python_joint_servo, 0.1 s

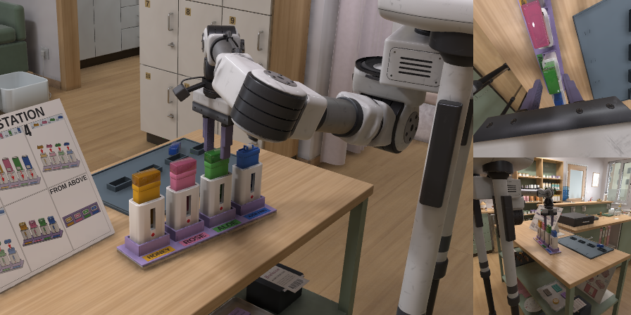R joints -78 105 76 134 -111 -89 -125, 566 40 179, 0 0 -100, 92 -39 0, 41. Torso joints 662. Base. Camera 18 1185 702, 37 -84 -39, -91 -42 5
arm.servo_j([-1.353, 1.839, 1.327, 2.339, -1.933, -1.551, -2.190])
arm.gripper.move(0.041)
torso.move(0.662)
base.move(0.000, 0.000, 0.000)

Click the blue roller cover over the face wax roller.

arm.servo_j([-1.304, 1.863, 1.259, 2.278, -1.997, -1.605, -2.119])
